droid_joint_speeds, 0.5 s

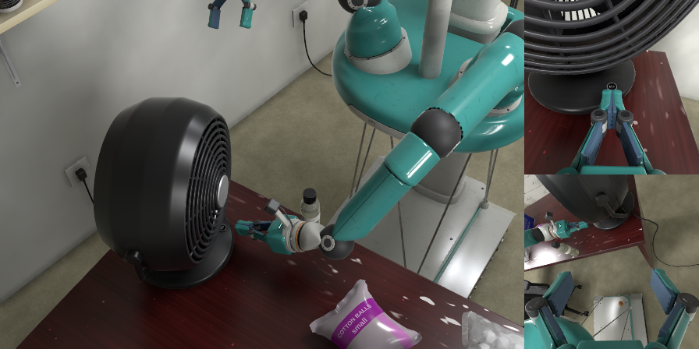R joints 64 -16 135 53 53 89, 316 -390 299, 70 26 -66, -4 -92 -40, 96. L joints -7 84 59 74 50 45, 623 -156 58, 13 -93 -34, -99 -14 0, 0. Torso joints 540. Camera 1283 461 1312, -49 -41 -77, -57 82 -7

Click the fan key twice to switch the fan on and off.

[0.00, 0.00, 0.00, 0.00, 0.00, 0.00, 0.00, 0.28, -0.46, 0.36, -0.26, 0.20, 0.05, 0.42, 0.000]
